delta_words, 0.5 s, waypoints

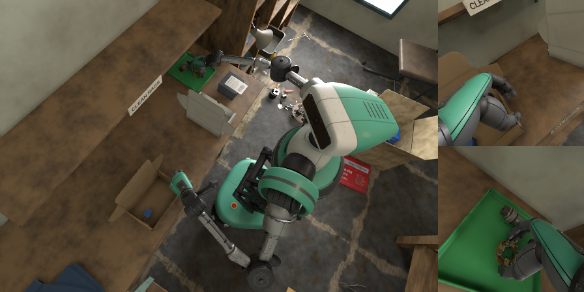R 17 1146 924, -2 100 0, -79 -1 61, 54, tips 15 11 125, 23 80 126, 6 80 126, -10 40 66, -21 39 60. L -17 1004 245, 10 95 30, 68 15 -71, 32, tips 15 -23 124, 23 -70 126, 6 -70 125, -10 -40 66, -21 -39 59. Base. Camera 1965, 12 92 37, 99 -13 0

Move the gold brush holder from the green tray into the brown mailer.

R up 1 close 3t500499500i500489500m500502500r500500500l500499499 L right 0t500500500i500500500m500500500r500500499l500500500 B500500500
